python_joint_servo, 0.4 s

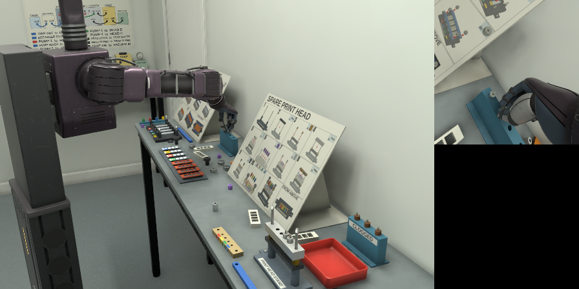R joints 82 0 -100 62 52 -61 71, 615 99 85, 0 0 -100, 100 9 0, 6, tips 13 30 105, 20 48 105, 5 49 105, -8 34 52, -17 33 47. Torso joints 720. Base. Camera -289 -1178 559, 53 79 -33, 82 -57 -3
arm.servo_j([1.431, -0.001, -1.754, 1.074, 0.903, -1.058, 1.240])
arm.gripper.move(0.006)
arm.move_thumb(0.013, 0.030, 0.105)
arm.move_index(0.020, 0.048, 0.105)
arm.move_middle(0.005, 0.049, 0.105)
arm.move_ring(-0.008, 0.034, 0.052)
arm.move_little(-0.017, 0.033, 0.047)
torso.move(0.720)
base.move(0.000, 0.000, 0.000)

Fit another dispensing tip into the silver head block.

arm.servo_j([1.553, 0.034, -1.707, 1.161, 1.000, -1.153, 1.208])
arm.gripper.move(0.000)
arm.move_thumb(0.014, 0.039, 0.102)
arm.move_index(0.019, 0.044, 0.104)
arm.move_middle(0.005, 0.045, 0.103)
arm.move_ring(-0.008, 0.034, 0.049)
arm.move_little(-0.017, 0.033, 0.045)
